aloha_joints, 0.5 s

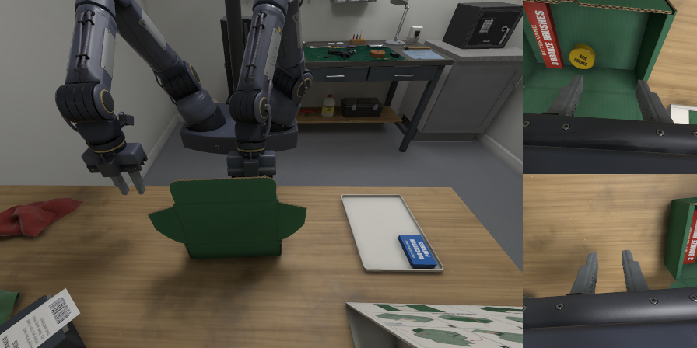R joints -12 34 -12 89 -15 59 6, 513 -212 1021, 0 0 -100, -7 100 0, 30. L joints -44 41 -32 104 -12 27 31, 516 87 990, 35 2 -94, -6 100 0, 65. Torso joints 576. Base. Camera 916 135 1422, -76 -5 -65, -4 100 -2
[-0.763, 0.721, -0.564, 1.815, -0.210, 0.470, 0.538, 0.59, -0.218, 0.597, -0.218, 1.546, -0.265, 1.034, 0.104, 0.27, 0.576, 0.000, 0.000, 0.000]

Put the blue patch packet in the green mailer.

[-0.412, 0.516, -0.512, 1.932, -0.263, 0.394, 0.210, 0.59, -0.219, 0.597, -0.218, 1.547, -0.265, 1.033, 0.105, 0.27, 0.576, 0.000, 0.000, 0.000]
